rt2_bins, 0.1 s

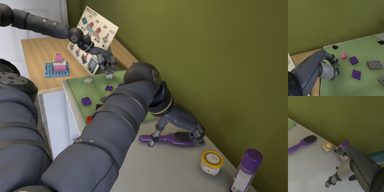R 370 -450 1051, 0 0 -100, 88 -48 0, 96, tips 15 -12 123, 21 106 124, 4 106 125, -13 107 122, -28 104 102. L 620 140 907, -4 -46 -89, -97 22 -7, 6, tips 16 -40 122, 24 -61 125, 6 -61 124, -10 -40 65, -21 -39 59. Base. Camera -37 -701 1492, 62 56 -56, 71 -70 9

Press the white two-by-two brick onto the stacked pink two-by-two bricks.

0 128 128 128 128 128 128 0 128 128 128 128 128 128 128 128 128 128 128 128 128 128 128 131 131 131 144 127 128 136 127 130 127 128 127 128 128 123 128 128 128 128 128 128 128 128 128 128
